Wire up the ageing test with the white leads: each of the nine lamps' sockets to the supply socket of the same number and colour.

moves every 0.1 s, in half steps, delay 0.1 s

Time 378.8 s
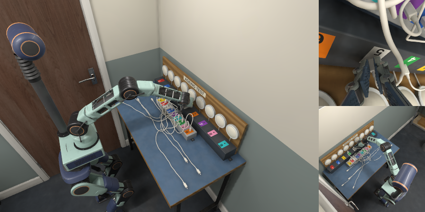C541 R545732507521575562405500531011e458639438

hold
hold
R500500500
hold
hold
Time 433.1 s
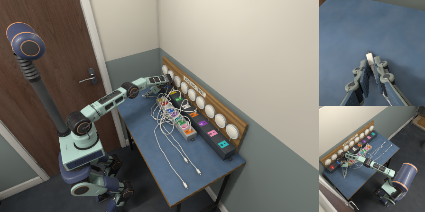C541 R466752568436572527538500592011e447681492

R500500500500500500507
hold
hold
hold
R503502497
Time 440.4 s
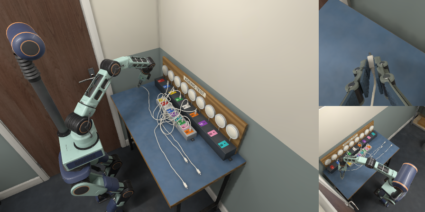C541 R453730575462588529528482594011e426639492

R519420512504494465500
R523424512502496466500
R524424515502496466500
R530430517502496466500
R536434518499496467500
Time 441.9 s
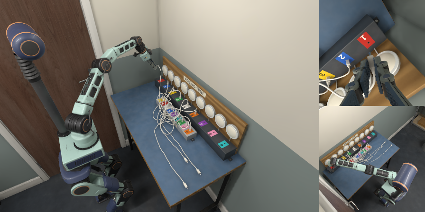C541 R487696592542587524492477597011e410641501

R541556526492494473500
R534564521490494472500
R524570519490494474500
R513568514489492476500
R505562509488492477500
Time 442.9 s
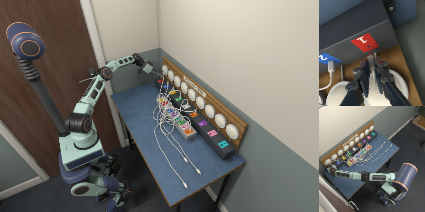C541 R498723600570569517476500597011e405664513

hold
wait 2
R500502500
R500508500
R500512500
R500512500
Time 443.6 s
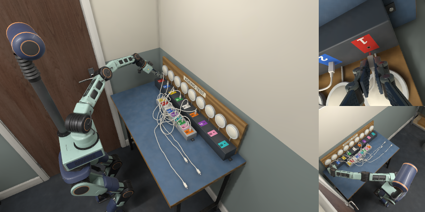C541 R498724600570569517476500597011e405664513

R497510501
R497510501
R500512500
R501512498
R500512500
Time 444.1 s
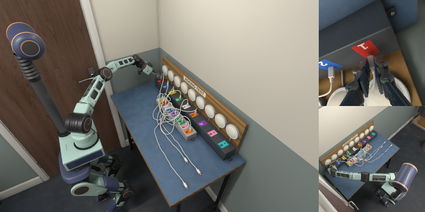C541 R497727601570569517476500597011e404665514

R500514500
R498520499
R498524499
R496528498e493514506
R496530498e496514505
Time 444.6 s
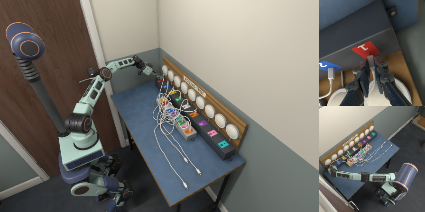C541 R498727600571568518476500597011e403666514

R494532498e501512503
R494536498
R494540498
R494544498
R494542498
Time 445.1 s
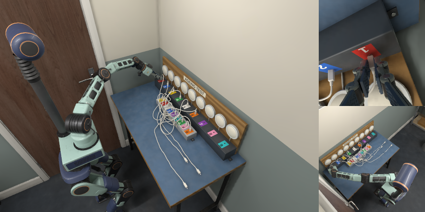C541 R497729600572567518476499597011e402667515

R494544498
R493550497
R503506503500500500500
hold
hold
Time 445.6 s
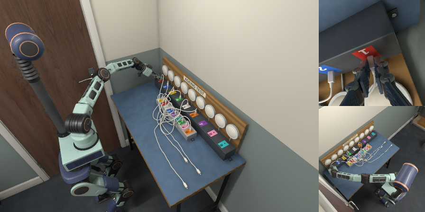C541 R497729601573566519476499597011e401667515

hold
hold
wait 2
R501502503
R501498503
hold
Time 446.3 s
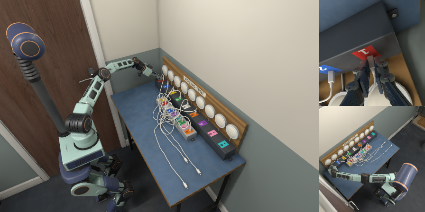C541 R497729601573566518476500597011e401667515

hold
R501498503500500500513
hold
hold
R502500501
hold
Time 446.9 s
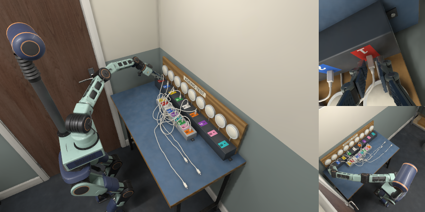C541 R498729601572567518476500597024e402667515

hold
R488492497
R473474493
R454452480497496501500
R442436462489492504500
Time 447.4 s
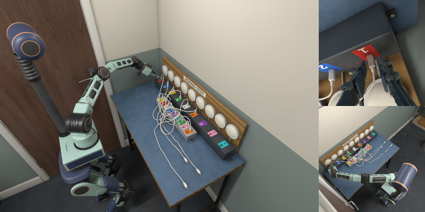C541 R495727600572567518476500597024e399664515

R445434440482488507500
R461440418476484511500
R483454403473482512500
R499464395473480512500
R512474392473480512500
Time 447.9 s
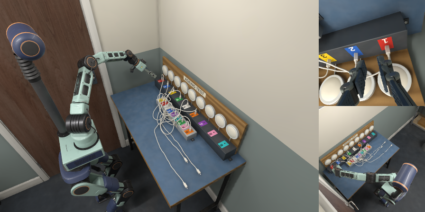C541 R484711582565574516464513592024e389636503

R521480391473482512500
R525486391473482512500
R530490391473482512500
R532492390473482512500
R533494392473482512500
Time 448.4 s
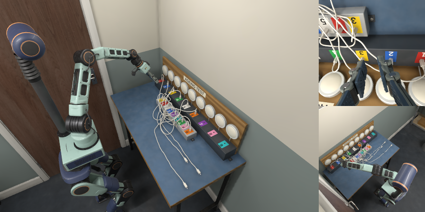C541 R488706556556583509447527580024e396619486

R535496393473482512500
R537500394473482512500
R534502395473482512500
R534504395473482512500
R536506396474482510500
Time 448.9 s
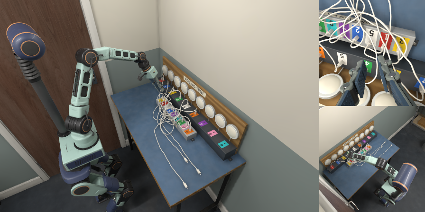C541 R497706524544590495429539559024e404613474

R538508397474482510500
R536508396473480512500
R538510397473480512500e524502489
R539512395474482510500
R537516398474482510500
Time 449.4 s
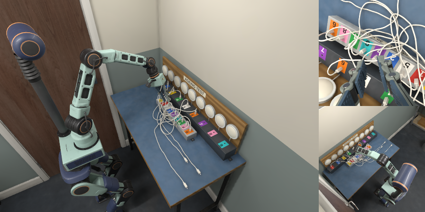C541 R507708495536591480416541535024e411612468

R537518398474482510500
R538518397474482510500
R535520398474480510500
R535524398474480510500
R535526398474482510500
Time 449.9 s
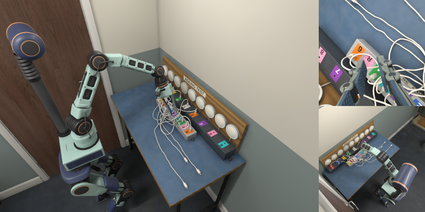C541 R516713467532588464408537510024e420614466

R535526398474482510500
R537530398474480510500
R537532398474480510500
R536534400474482510500
R534536401476482511500e541534507
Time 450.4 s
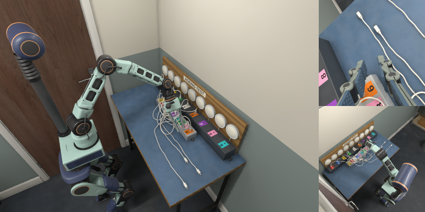C541 R526720439530581449405526485024e430620464

R534540406476480509500e541538507
R537544405475480509500
R533546412474480510500
R531546424474480510500
R524540443479484508500
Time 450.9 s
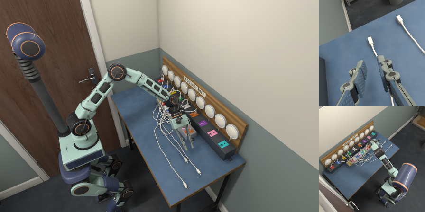C541 R535731413532570436407509464024e443631465

R518530462485490504500
R511518479493494501500
hold
hold
hold
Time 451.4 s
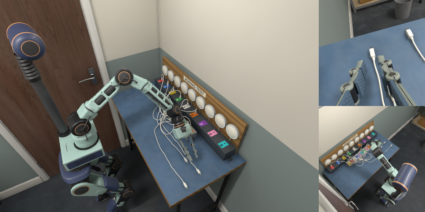C541 R539738403534564431411500455024e449639466

hold
R511518479500500500494
R523534457500502500500
R525544448
R523538451
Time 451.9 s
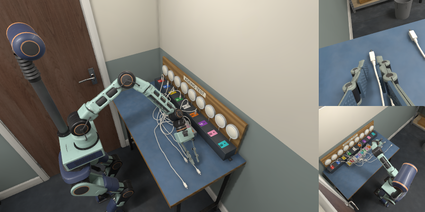C541 R542743397534564431410500456018e452642464

R517534466
R511530479
R507522490
R502514494
R500510496
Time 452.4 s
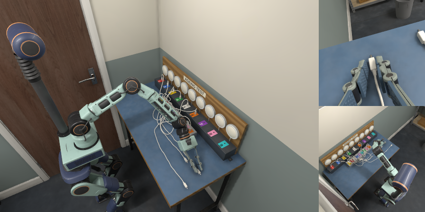C541 R546750391534564431410500456018e458650460

hold
R500510496500500500491
R500510496500500500491
R502510496500500500492
R503508499502500501494
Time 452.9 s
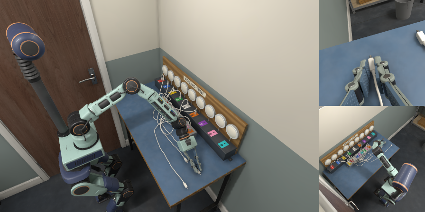C541 R545750390534563431410500456012e458650461

R503508499502500501494
R503508499502500501494
hold
hold
R504484502511502496500
R505458504520506493500
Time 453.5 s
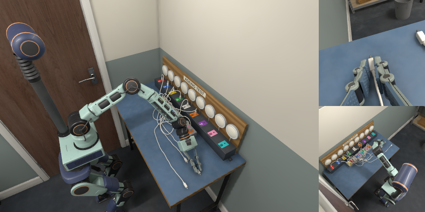C541 R545750390533564431410500456011e458650461

R503424512527510492500
R505404524533510490500
R505400533534510491500
R505404539534510491500
R507406544534508493500
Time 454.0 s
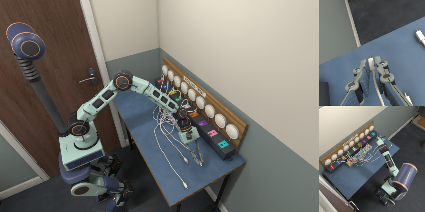C541 R546731395535576446408517465011e450630446

R505410548535508495500
R506420553535508495500
R507424560537506496500
R506432566535506500500
R509438571535506500500
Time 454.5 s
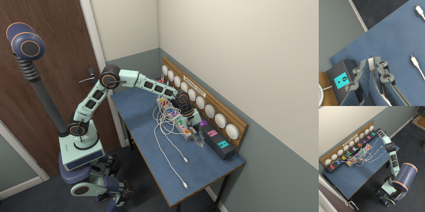C541 R548708408537588469407532480011e440618434

R511450576535506500500
R512460579534506502500
R513472582535506504500
R514484584535506504500
R518496584535506504500
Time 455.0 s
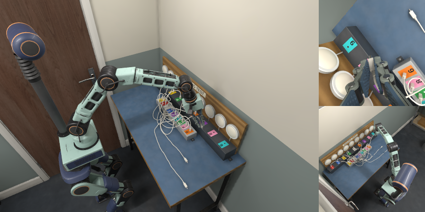C541 R551695429535594497406535497011e440618430

R521504583536506507500
R525518578535506509500
R530528576535506509500
R534542569535508509500
R536554559535508511500
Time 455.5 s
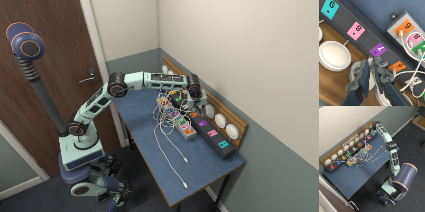C541 R557698451529592525405527513011e450627428

R535568545535510511500
R531580533536510513500
R525580517536510513500
R519574506533510514500
R510554498524510510500
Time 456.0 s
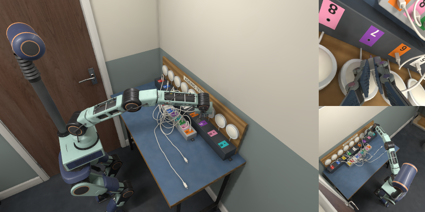C541 R566716463522583551404509527011e463648423

R503536497513506506500
R500516500506502502500
hold
hold
hold
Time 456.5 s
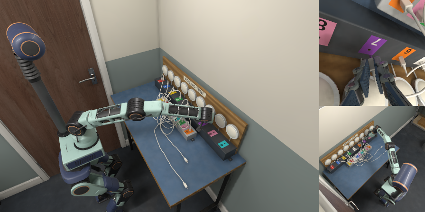C541 R567725463520577560405500532011e467657419

hold
hold
R500504500
R500510500
R500514500
R500512500
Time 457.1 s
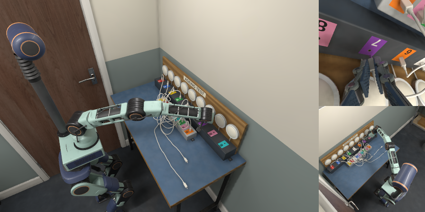C541 R567726463520577560405500532011e467657419

R500510500
R500510500
R500512500
R500512500
R500512500
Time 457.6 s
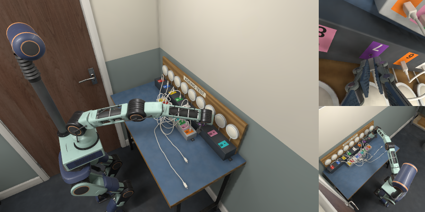C541 R567729463520577560405500532011e467658419

R501514498
R501518498
R499522497
R499526497
R499532497
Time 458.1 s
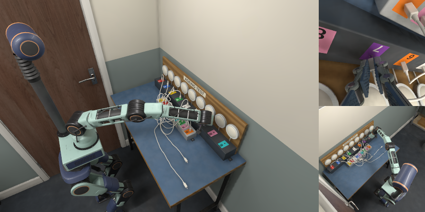C541 R567730463521576561405501531011e467659418

R500530496
R500534496
R498538495
R499542493
R499544493
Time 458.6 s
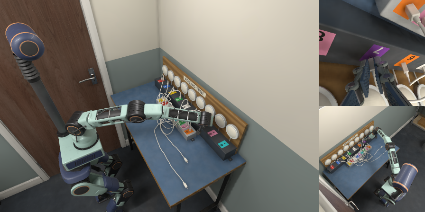C541 R567731463521575562405501531011e467659417

R499544493
R499548493
R504506500499500502500
R504506500499500502500
hold
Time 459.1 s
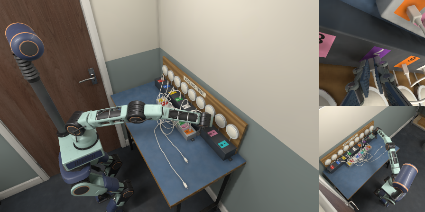C541 R567732463521575563405501531011e467660417

hold
hold
hold
R504502500
R504498500
hold
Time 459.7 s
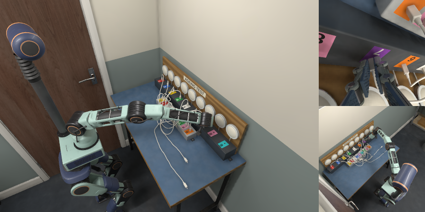C541 R567732463520575563405500531011e468660417

hold
R500500500500500500500
hold
hold
hold
R500500500500500500513
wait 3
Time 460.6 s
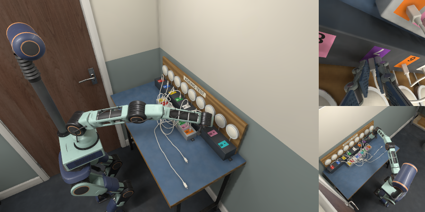C541 R567732463520575563405500531018e468660417

R499496497
R498484488501500498500
R495468476496500498500
R490456467486496498500
R485450463477492499500
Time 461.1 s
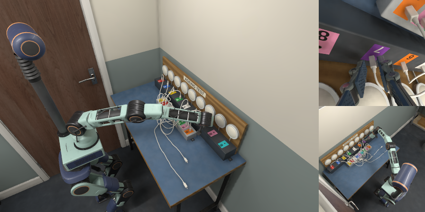C541 R567728460521576562405501531024e466657416

R484448462470488498500
R482448462464486498500
R476452464464486498500
R472454464464488498500
R466458463462488497500
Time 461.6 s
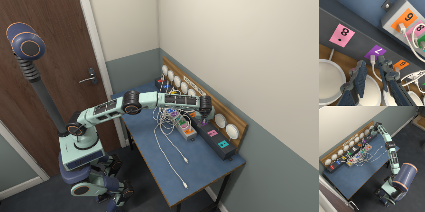C541 R562714450517589541402510519024e462646421

R460464467461486499500
R453474469463486499500
R445484470464486498500
R440494477464486498500
R440504478463486499500
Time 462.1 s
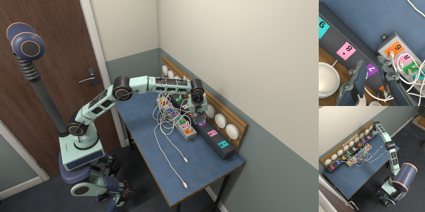C541 R550706441517598511401517503024e451629429

R439518480463488499500
R442526484464488498500
R445534487462486497500
R449542487461486499500
R454550487463488499500
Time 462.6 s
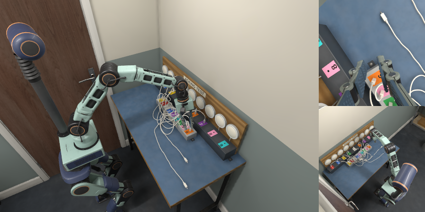C541 R534710436520596480403517485024e438617439

R459554484464488498500
R465556481464488498500
R473558477464488498500
R484562471464488498500
R494560469464488498500
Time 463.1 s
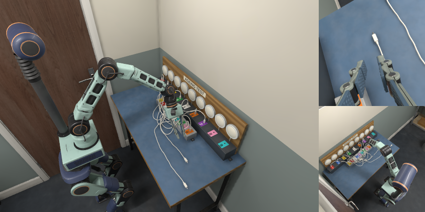C541 R524723432525585454405512470024e434618452

R500552470464486498500
R503540473468488499500
R506528481477492499500
R506516487487496499500
R502506494
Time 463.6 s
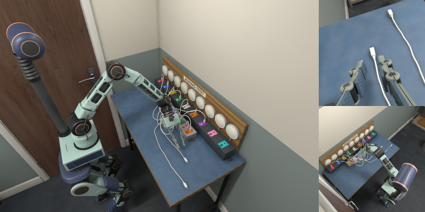C541 R524737424533566432410501457024e440629466

hold
hold
R509518480500500500494
R518534458
R523544447
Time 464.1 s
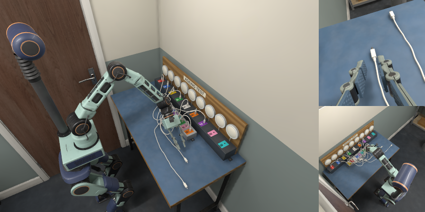C541 R524738423534565431410500456024e441631467

R521540452
R517534466
R511530479
R505522489501500498500
R502514494
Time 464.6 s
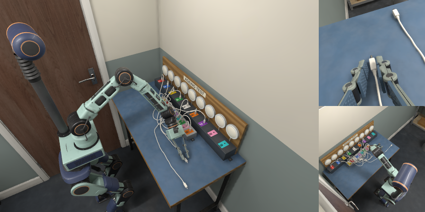C541 R529749411533564431410500456018e449639466

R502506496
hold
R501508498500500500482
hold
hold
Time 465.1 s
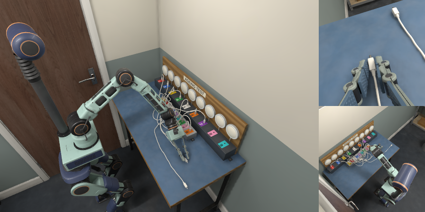C541 R529751410533564431410500457016e450640466

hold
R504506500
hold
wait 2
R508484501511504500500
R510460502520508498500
